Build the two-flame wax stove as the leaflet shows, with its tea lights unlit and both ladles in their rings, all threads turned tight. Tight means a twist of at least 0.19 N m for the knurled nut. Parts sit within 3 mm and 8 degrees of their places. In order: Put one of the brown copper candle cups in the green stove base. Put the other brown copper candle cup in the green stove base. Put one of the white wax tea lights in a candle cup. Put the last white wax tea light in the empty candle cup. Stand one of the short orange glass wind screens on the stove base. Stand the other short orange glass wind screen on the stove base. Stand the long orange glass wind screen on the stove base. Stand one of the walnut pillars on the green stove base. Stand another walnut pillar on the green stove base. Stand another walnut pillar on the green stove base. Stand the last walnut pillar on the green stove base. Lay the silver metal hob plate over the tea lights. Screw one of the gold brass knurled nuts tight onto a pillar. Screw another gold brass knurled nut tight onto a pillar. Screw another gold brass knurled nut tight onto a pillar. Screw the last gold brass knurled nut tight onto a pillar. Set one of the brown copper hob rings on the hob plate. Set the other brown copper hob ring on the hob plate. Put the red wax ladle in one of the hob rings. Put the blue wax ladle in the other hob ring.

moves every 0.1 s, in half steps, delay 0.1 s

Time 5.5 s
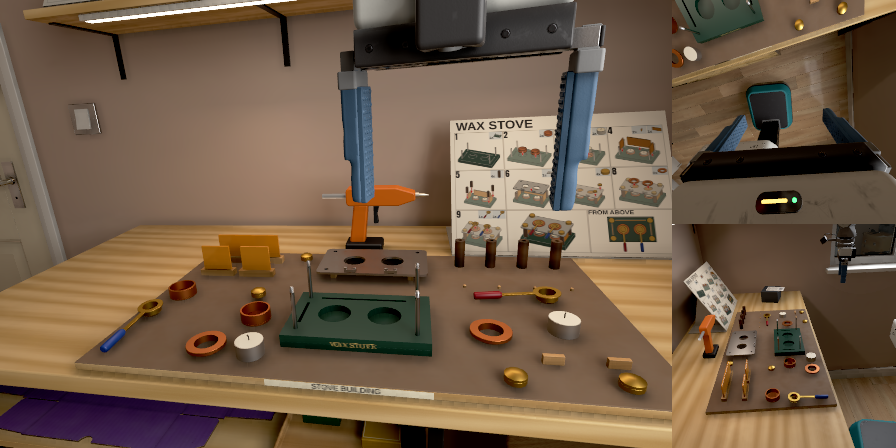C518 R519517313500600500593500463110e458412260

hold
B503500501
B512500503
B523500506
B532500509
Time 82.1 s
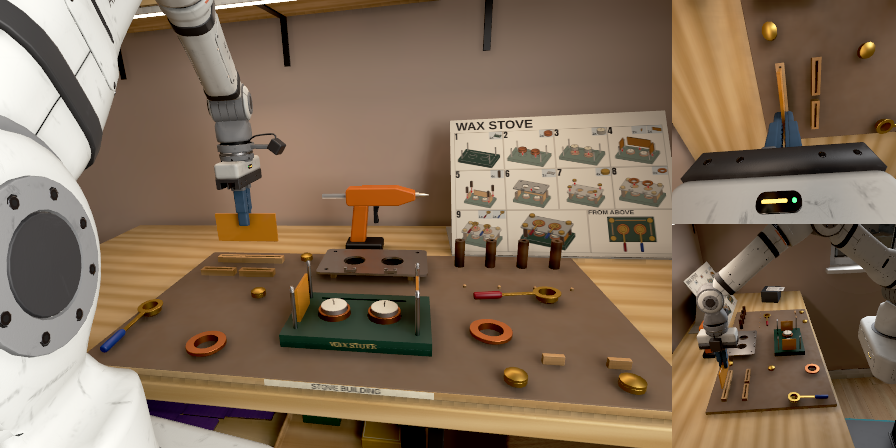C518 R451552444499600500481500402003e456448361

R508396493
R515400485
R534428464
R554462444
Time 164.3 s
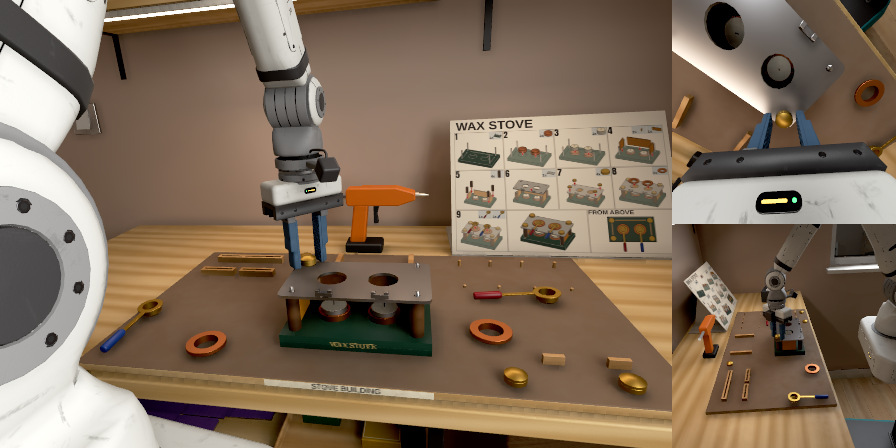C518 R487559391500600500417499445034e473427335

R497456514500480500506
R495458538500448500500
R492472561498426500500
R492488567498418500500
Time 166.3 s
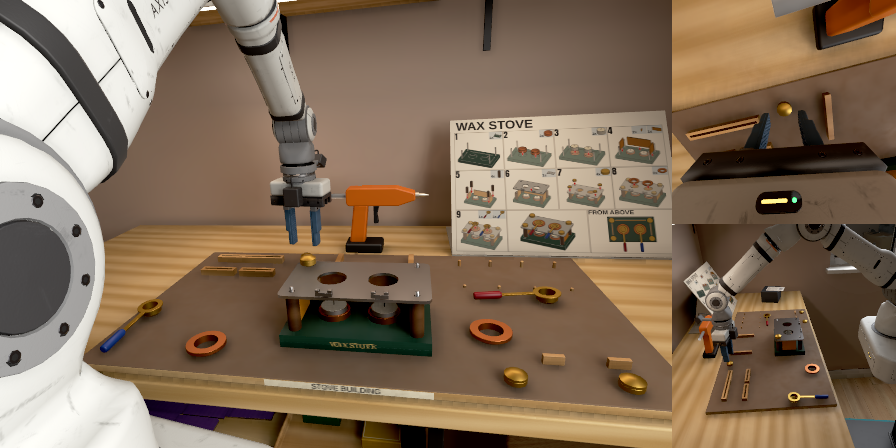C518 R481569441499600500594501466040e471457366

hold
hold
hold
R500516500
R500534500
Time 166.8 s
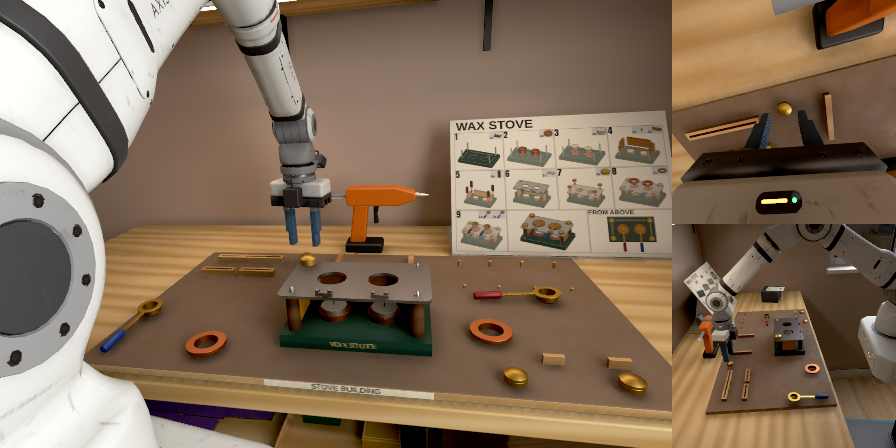C518 R481571441499600500594501466040e471457367

R500540500
R500532500500500500460
R500520500
R500508500
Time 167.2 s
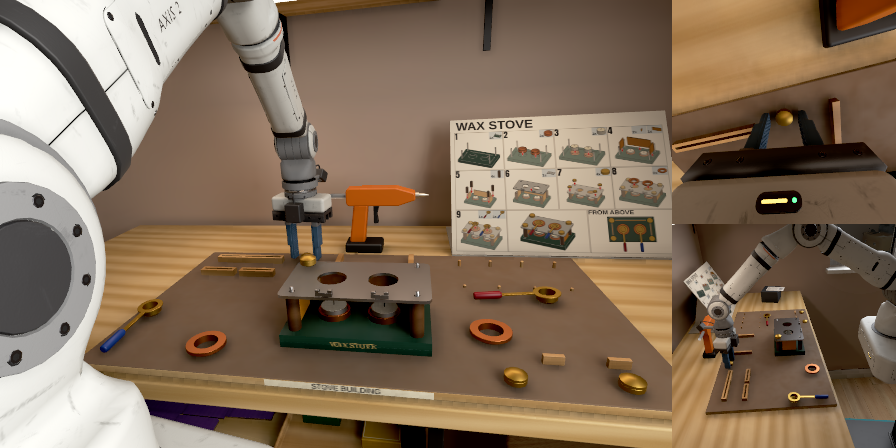C518 R481578441499600500594500466039e471461369

hold
hold
hold
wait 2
R500480500
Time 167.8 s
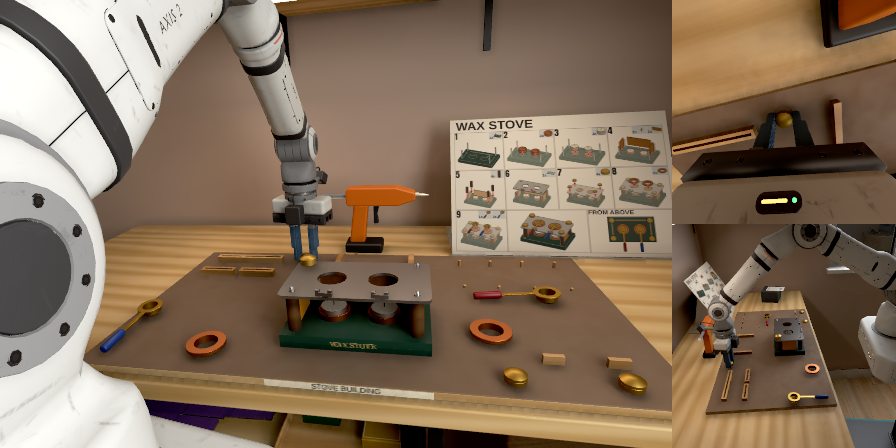C518 R481578441499600500594500466024e472461369

R500456496500498500500
R501430486500486500500
R500418472500468500500
R501422454500446500500
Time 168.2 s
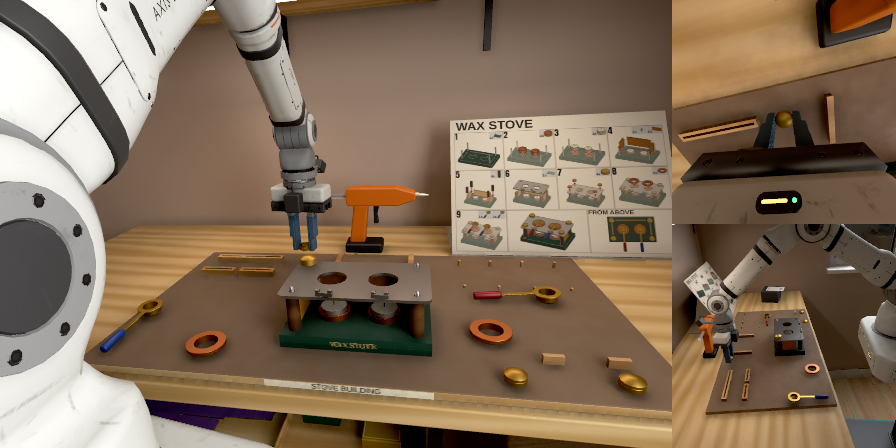C518 R481570440499600500596501471024e471456366

R502436442500430500500
R502454436500422500500
R502468434498420500500
R502478434498420498500
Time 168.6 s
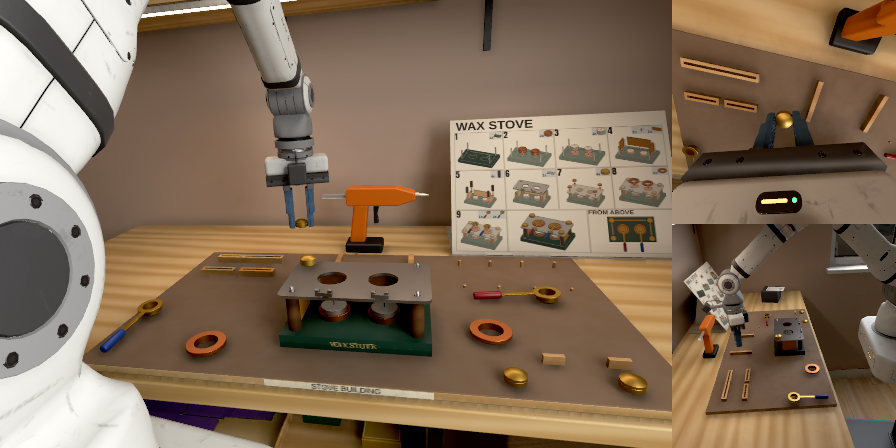C518 R481555427499600501596501526024e470439351

R502484434500420500500
R502490434500420500500
R502494434500420500500
R502496434500420500500
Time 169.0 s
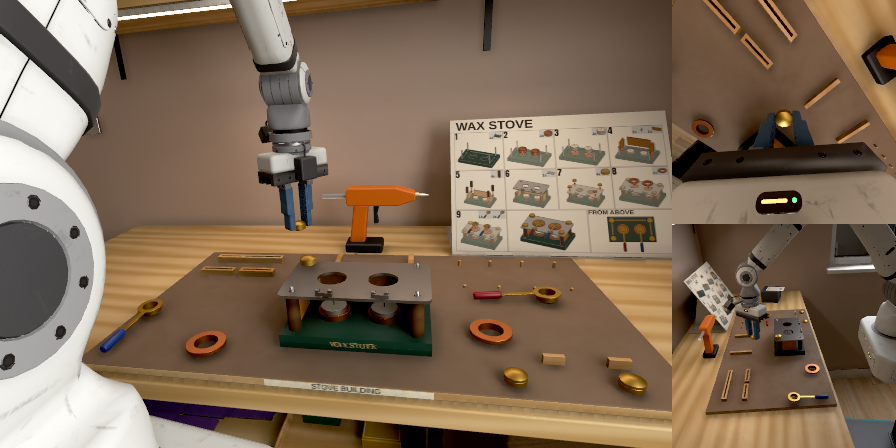C518 R481552414499600501570500571024e470433344

R502498434498420500500
R502500434498420498500
R502500434500418500500
R502500434500418500500
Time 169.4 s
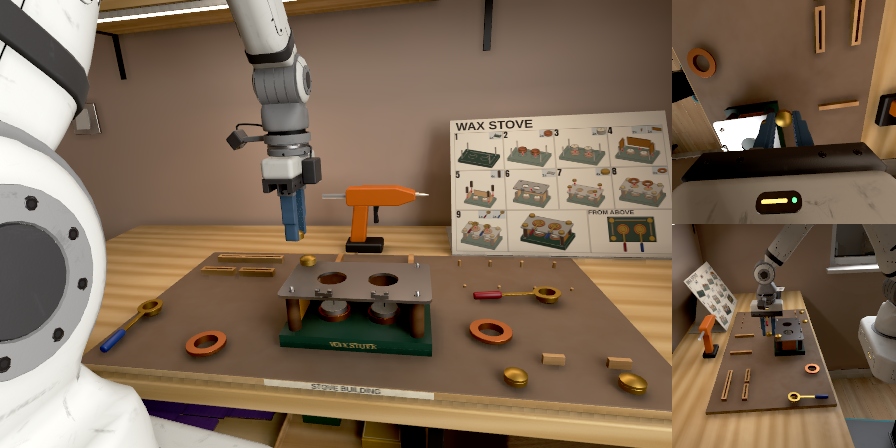C518 R482552399500600500517500599024e470427335

R502500434500420500500
R500502434500420500500
R502504434500420500500
R502506436500422500500
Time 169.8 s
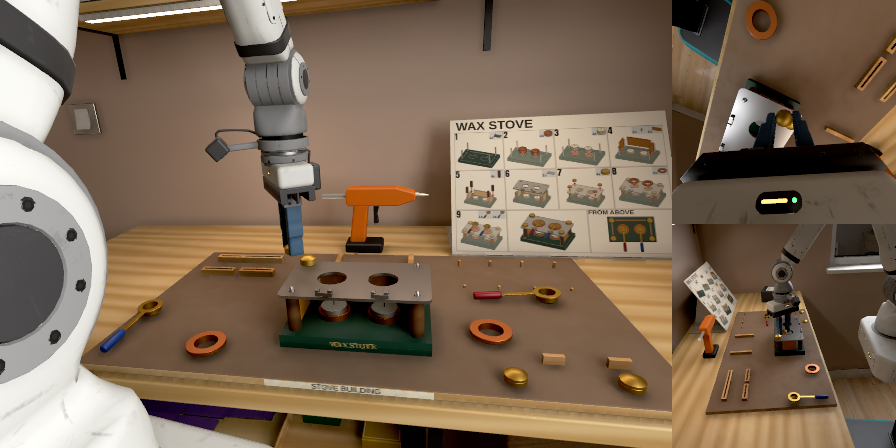C518 R482552383499600500450499587024e470421324

R502508440500426500500
R501512452498440500500
R500512468498460500500
R501508486500480500500
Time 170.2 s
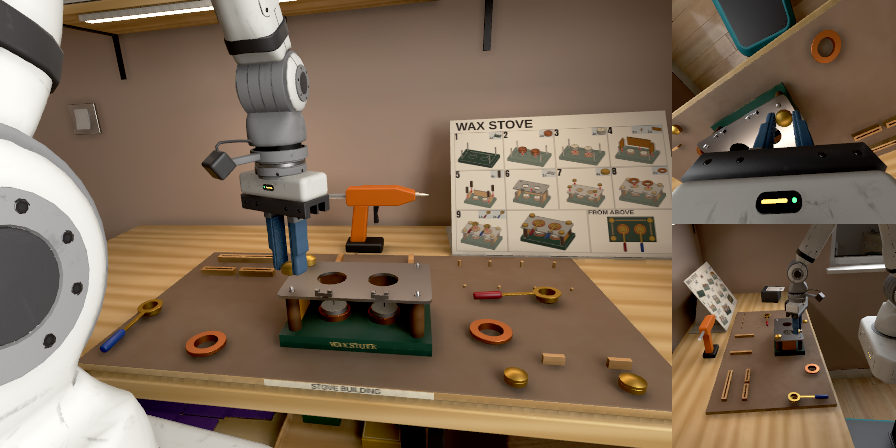C518 R483554372499600500417499556024e470419320

R500502496
R500500498500498500500
hold
hold
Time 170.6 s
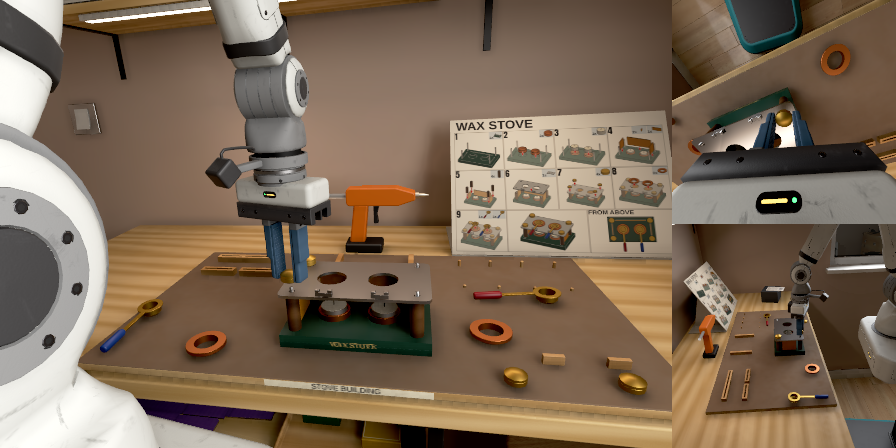C518 R483555370499600500412499548024e470419320

hold
hold
R500504500500504500500
R500508500500506498500
R500510498
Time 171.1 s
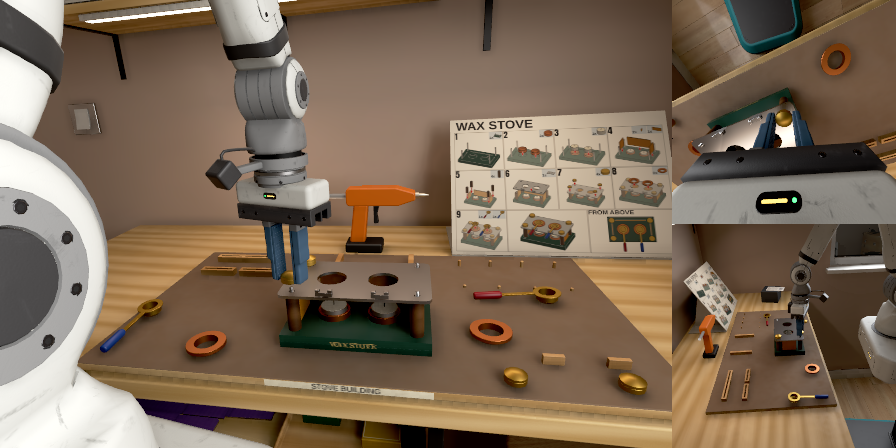C518 R483556370500600500413500550024e470419321

R500508498
R500506500
R500506500500508500500
R500504500500550500500
